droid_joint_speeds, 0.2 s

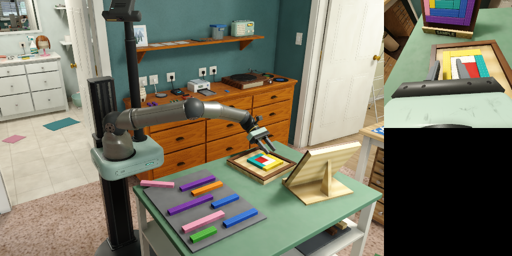R joints -45 73 56 70 62 -83 113, 422 641 71, 84 10 -54, 12 -99 0, 40. Torso joints 537. Base. Camera 1395 -387 783, -79 47 -40, 52 86 -2

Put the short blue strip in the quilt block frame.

[0.62, -0.42, 0.11, 1.01, -0.12, 0.32, 0.11, 0.64, -0.001, 0.000, 0.000, 0.00]
